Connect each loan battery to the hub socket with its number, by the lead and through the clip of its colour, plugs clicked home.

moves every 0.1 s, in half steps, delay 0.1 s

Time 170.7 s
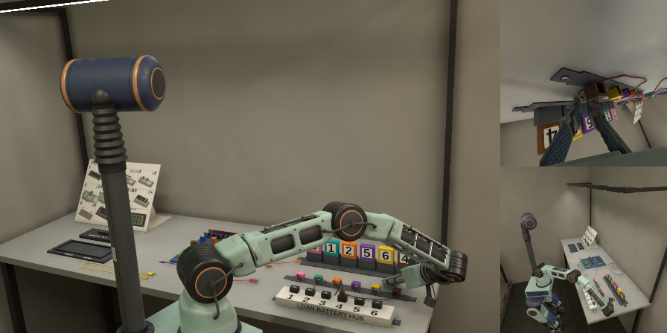C515 R597689603461553575412500453014e549611535

hold
hold
hold
hold
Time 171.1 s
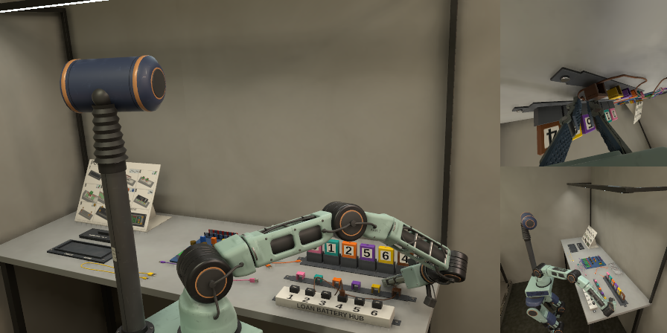C515 R597689603461553575412500453014e549611535

hold
hold
hold
hold
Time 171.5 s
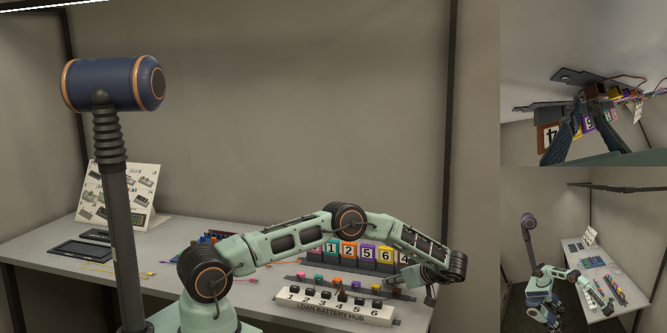C515 R597689603461553575412500453014e549611535

hold
hold
hold
hold
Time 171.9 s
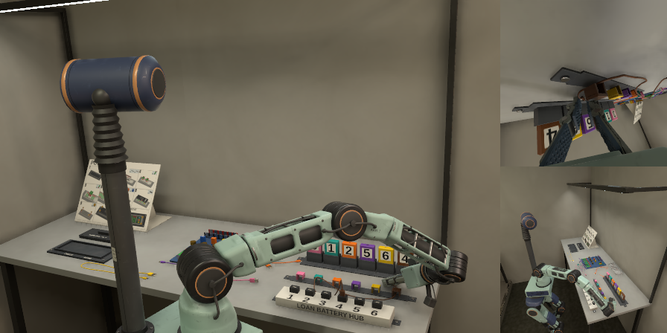C515 R597689603461553575412500453014e549611535

hold
hold
hold
hold
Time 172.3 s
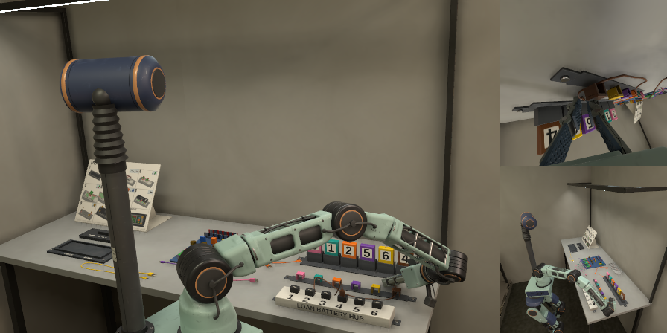C515 R597689603461553575412500453014e549611535

hold
hold
hold
R500502500
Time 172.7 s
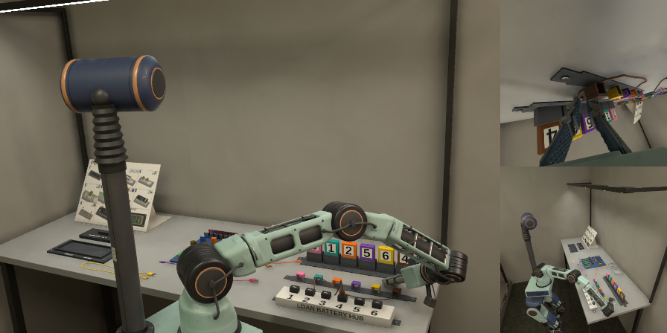C515 R597689603461553575412500453014e549611535

R500498497
R500500497
R500502500
R500502500500500500486
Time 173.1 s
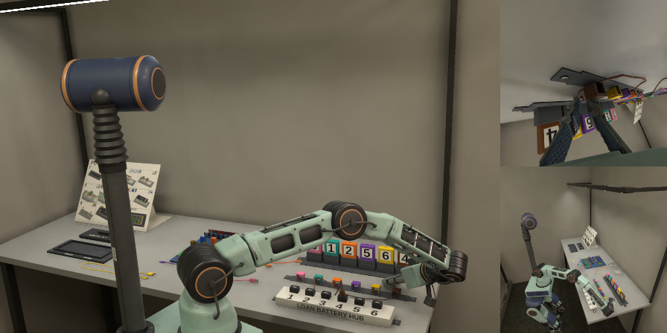C515 R597689603461553575411500453014e549610535

hold
hold
hold
hold
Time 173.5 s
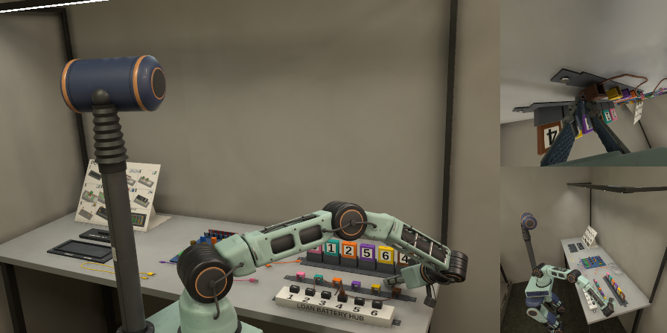C515 R597690603461553575411500453005e549610535

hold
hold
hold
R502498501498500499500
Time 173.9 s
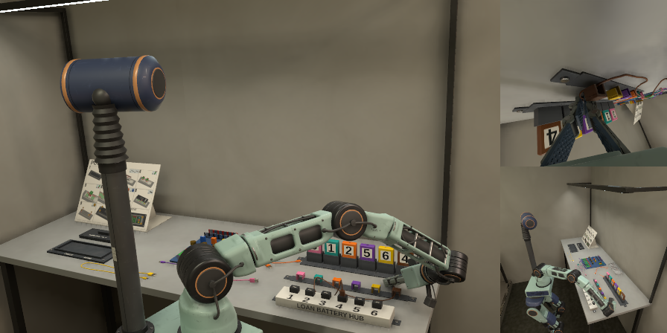C515 R597690603461553575411500453005e549610535

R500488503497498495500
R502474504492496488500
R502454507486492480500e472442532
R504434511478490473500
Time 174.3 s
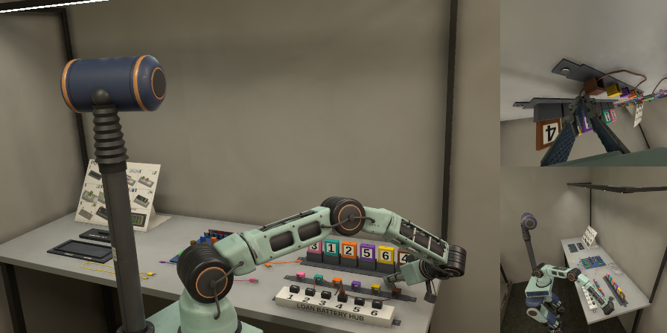C515 R598686603463559572413504452005e546603538

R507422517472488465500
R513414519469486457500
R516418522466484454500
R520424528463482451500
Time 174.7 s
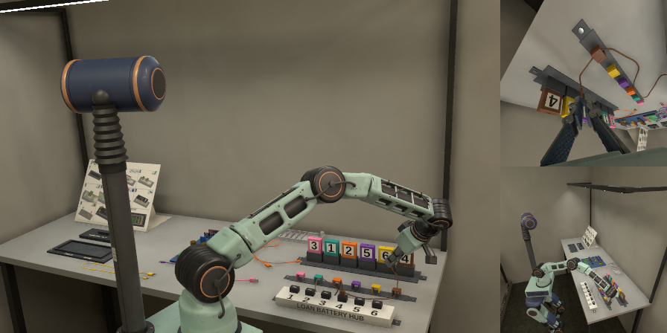C515 R599668607477581554421517441003e533584548

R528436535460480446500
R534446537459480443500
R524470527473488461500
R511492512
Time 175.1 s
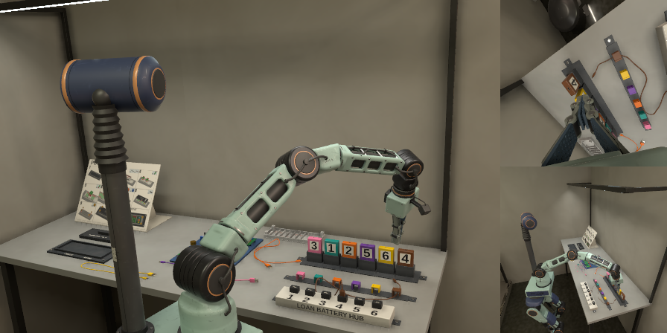C515 R605655614507596527439525425000e521580559

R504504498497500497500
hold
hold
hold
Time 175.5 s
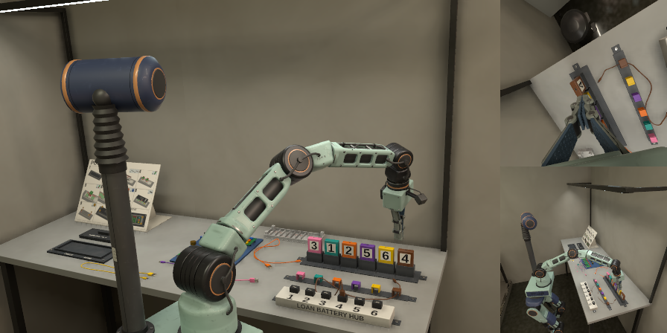C515 R606655615510596524440525424000e520581560

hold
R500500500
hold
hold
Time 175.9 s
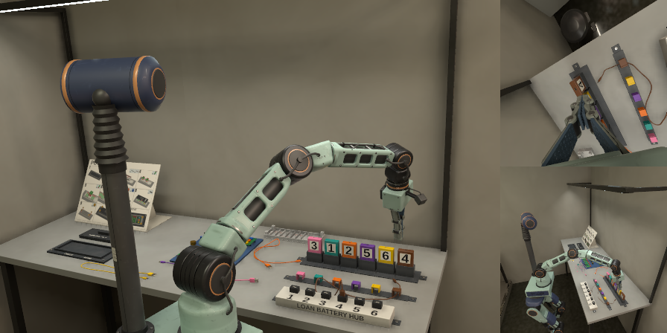C515 R606655615510596525440525424000e520581560

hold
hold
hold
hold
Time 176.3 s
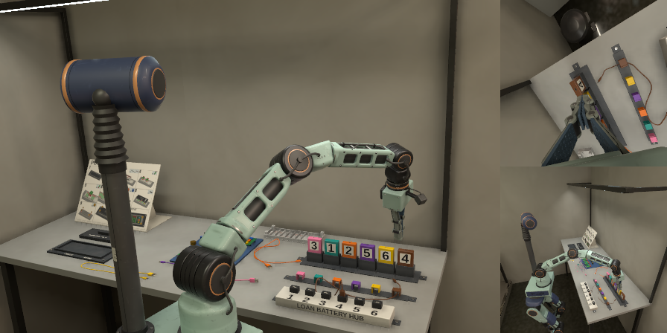C515 R606655615510596525440525424000e520581560

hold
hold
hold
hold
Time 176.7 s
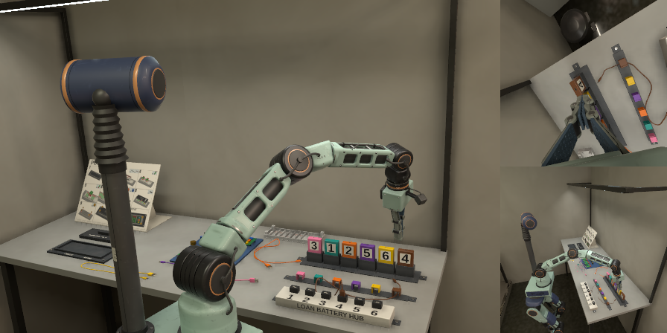C515 R606655615510596525440525424000e520581560

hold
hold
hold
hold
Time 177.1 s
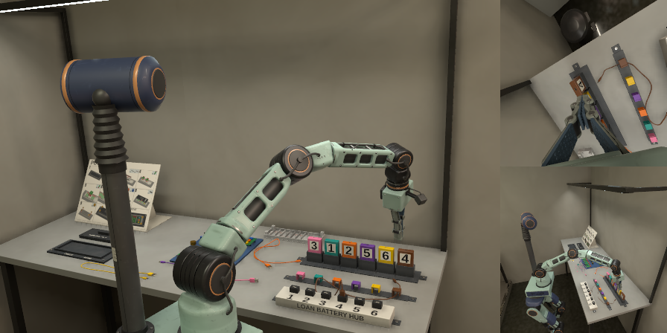C515 R606655615510596525440525424000e520581560

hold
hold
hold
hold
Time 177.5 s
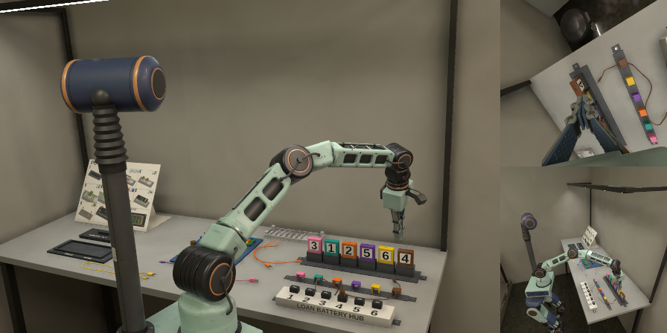C515 R606655615510596525440525424000e520581560

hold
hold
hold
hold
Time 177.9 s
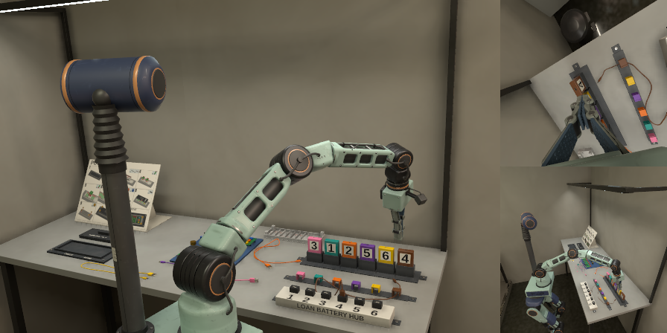C515 R606655615510596525440525424000e520581560

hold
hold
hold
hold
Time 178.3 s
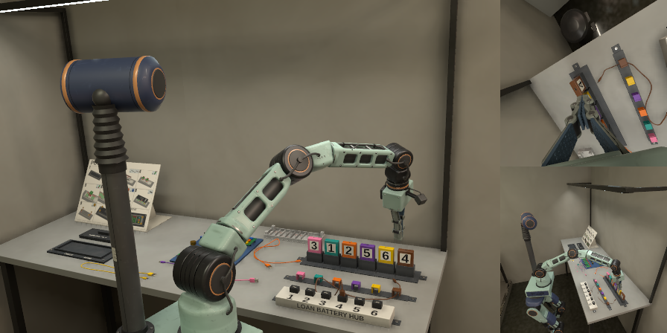C515 R606655615510596525440525424000e520581560

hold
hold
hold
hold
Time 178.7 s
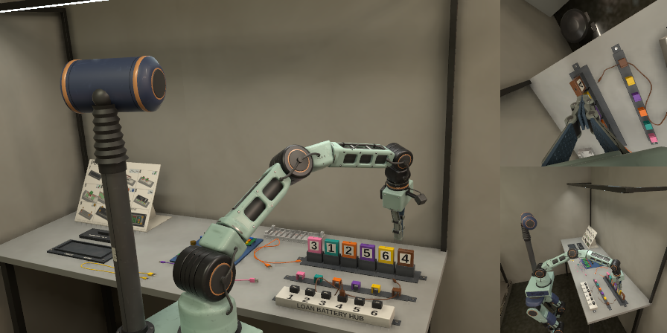C515 R606655615510596525440525424000e520581560

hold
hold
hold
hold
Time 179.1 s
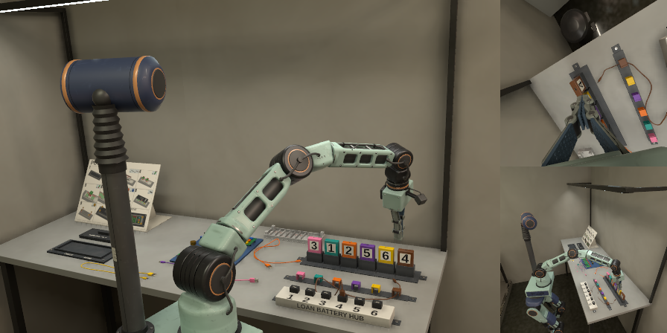C515 R606655615510596525440525424000e520581560

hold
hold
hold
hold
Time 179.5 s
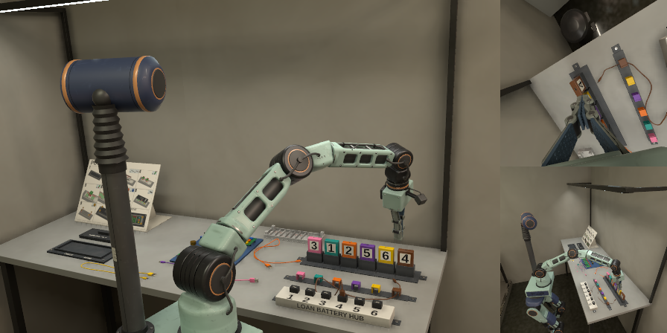C515 R606655615510596525440525424000e520581560

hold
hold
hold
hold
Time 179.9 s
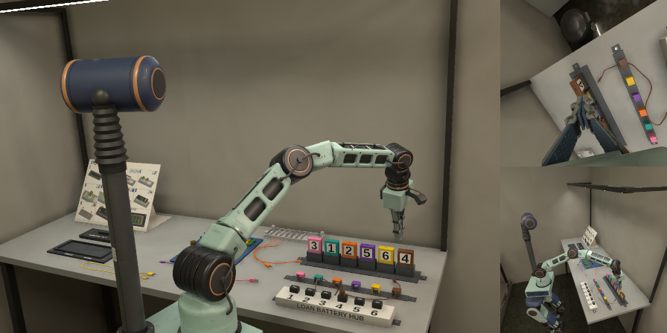C515 R606655614510596525440525424000e520581560

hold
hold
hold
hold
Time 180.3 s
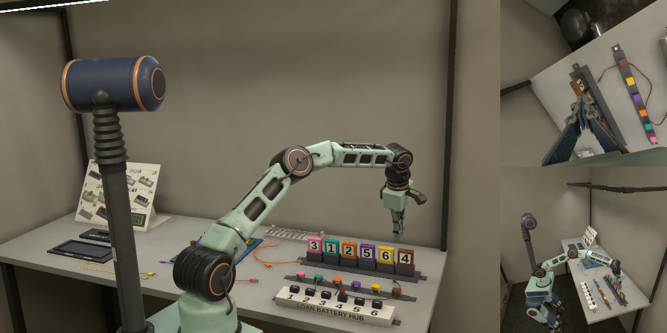C515 R606655615510596525440525424000e520581560

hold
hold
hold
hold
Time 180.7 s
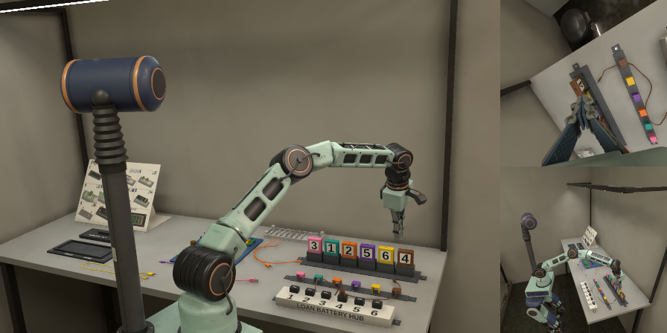C515 R606655615509596525440525424000e520581560

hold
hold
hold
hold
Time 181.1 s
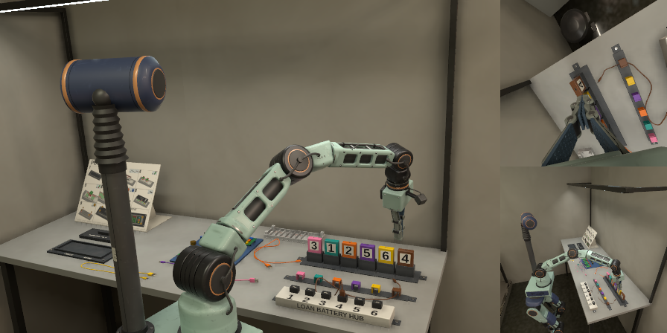C515 R606655615510596525440525424000e520581560

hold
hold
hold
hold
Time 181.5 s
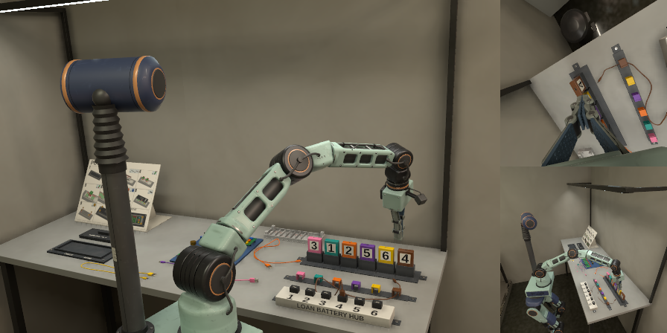C515 R606655615510596525440525424000e520581560

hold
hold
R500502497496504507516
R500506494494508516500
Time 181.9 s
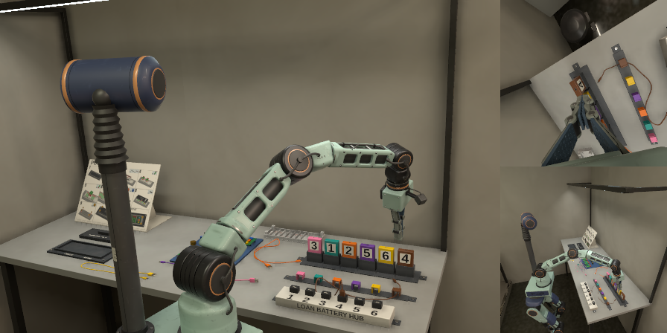C515 R606655614509597524439525425000e522582560

R502512489494510522500
R499514486497512524500
R498514485500514527500
R497520479505520528500
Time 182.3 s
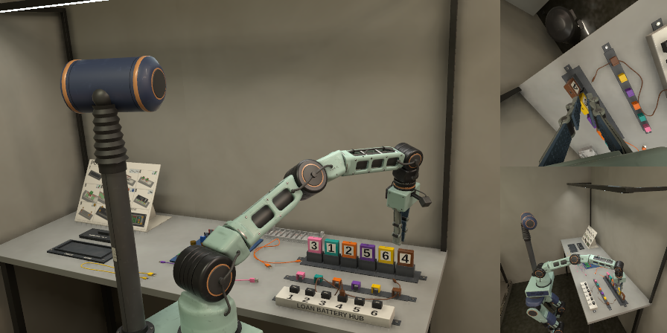C515 R606657612495598520430511429016e534597555

R495534472515530532500
R492542472525536532500
R494552476533540526500
R496556483537540522500
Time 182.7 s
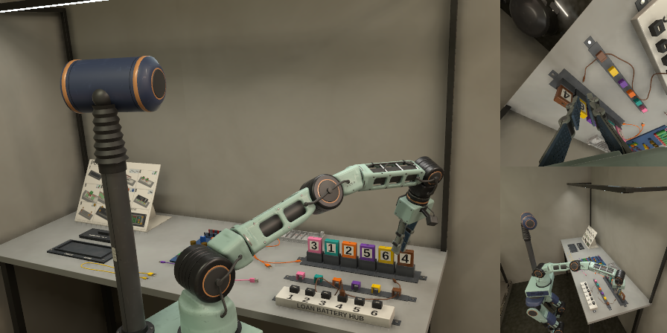C515 R605665607479591536415501448016e538594548

R495560485541542517500
R496562486541542514500
R493552486530534511500
R497532492519522506500e503492484
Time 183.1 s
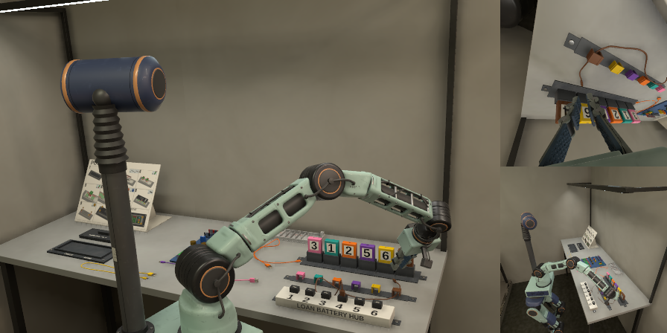C515 R604678603485572567403500477016e539587540

R497516497509512502500
R498506499503504500500
hold
hold
